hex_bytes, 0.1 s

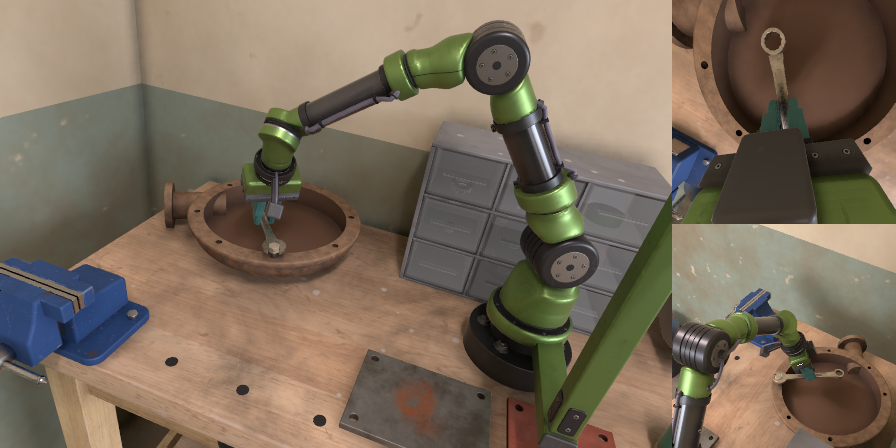R -83 421 739, -14 91 39, 94 -1 34, 15. Camera 542, 7 50 87, 99 -13 0

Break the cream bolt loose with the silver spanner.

7F97D3805842800773FD2
